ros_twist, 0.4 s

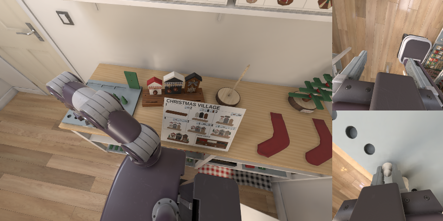R 518 -384 56, 17 -11 -98, -57 -82 0, 22. L 301 454 208, 0 0 -100, 0 -100 0, 94. Base. Head -80 59. Camera -46 -67 833, 9 -51 -86, -98 -17 0

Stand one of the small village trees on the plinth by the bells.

right_twist: {linear: {x: -0.015, y: -0.018, z: 0.066}, angular: {x: -0.02, y: 0.00, z: 0.00}}
right_gripper: {position: 0.018}
left_twist: {linear: {x: 0.000, y: 0.000, z: 0.000}, angular: {x: 0.00, y: 0.00, z: 0.00}}
left_gripper: {position: 0.094}
cmd_vel: {linear: {x: 0.000, y: 0.000}, angular: {z: 0.000}}
head: {pan: 0.00, tilt: 0.00}
